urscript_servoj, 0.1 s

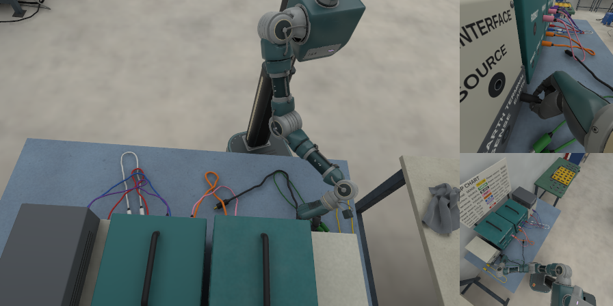R joints 34 -2 -18 63 -40 -97 137, 642 -203 48, 51 -22 -83, -41 -91 0, 6, tips 14 33 124, 16 63 126, 6 45 62, -10 43 56, -22 42 51. Torso joints 785. Base. Camera 788 -620 1108, -44 22 -87, 31 95 8
servoj([0.5882, -0.0317, -0.3154, 1.0909, -0.7011, -1.6870, 2.3980])
rq_move(240)
set_thumb([0.014, 0.033, 0.124])
set_index([0.016, 0.063, 0.126])
set_middle([0.006, 0.045, 0.062])
set_ring([-0.010, 0.043, 0.056])
set_little([-0.022, 0.042, 0.051])
set_torso([0.785])
set_base([0.000, 0.000, 0.0000])

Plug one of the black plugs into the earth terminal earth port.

servoj([0.5842, -0.0310, -0.3171, 1.1005, -0.7014, -1.6872, 2.3948])
rq_move(241)
set_thumb([0.012, 0.033, 0.124])
set_index([0.015, 0.065, 0.126])
set_ring([-0.010, 0.043, 0.055])
set_little([-0.021, 0.041, 0.051])
